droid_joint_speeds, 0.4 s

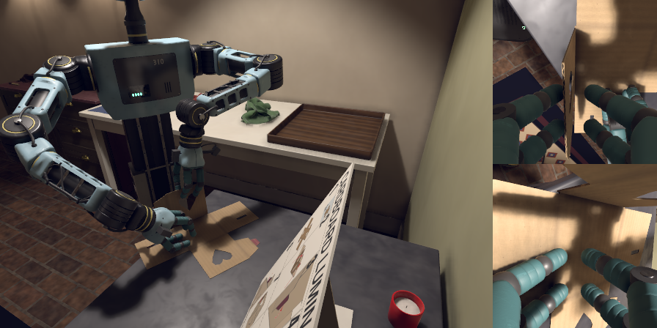R joints 70 30 -95 65 126 -59 -88, 511 -57 23, -16 65 -74, -18 72 67, 11, tips 19 -14 131, 19 13 131, -19 13 131, -19 -14 131. L joints 87 24 -99 101 86 -68 -97, 433 -14 106, 4 -21 -98, 100 9 2, 16, tips 19 16 131, 19 -16 131, -19 -16 131, -19 16 131. Torso joints 858. Base. Camera 1143 -197 567, -78 41 -47, 48 88 -3

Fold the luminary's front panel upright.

[0.00, 0.00, 0.00, 0.00, 0.00, 0.00, 0.00, 0.85, -0.001, 0.002, -0.002, 0.000, 0.000, 0.000, 0.000, 0.000, 0.000, 0.000, 0.003, 0.000, 0.00, 0.00, 0.00, 0.00, 0.00, 0.00, 0.00, 0.96, 0.000, -0.019, 0.000, 0.000, 0.016, -0.001, 0.000, 0.014, 0.001, 0.000, -0.020, 0.000, 0.000, 0.000, 0.000, 0.000]
